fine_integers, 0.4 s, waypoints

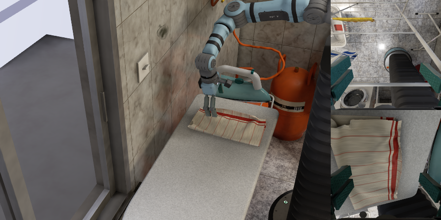R 186 -517 969, -26 16 -95, -97 0 26, 118. L 552 212 1293, 0 0 -100, 0 -100 0, 120. Camera 1605 -141 2008, -74 -32 -59, -38 93 -2
18635,-51696,96856,21257,-21675,-4574,11809,55157,21172,129260,-31402,4,-3,12000

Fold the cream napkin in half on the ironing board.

22305,-43584,100492,21355,-21697,-4800,11975,55175,21174,129252,-31412,2,-7,12000
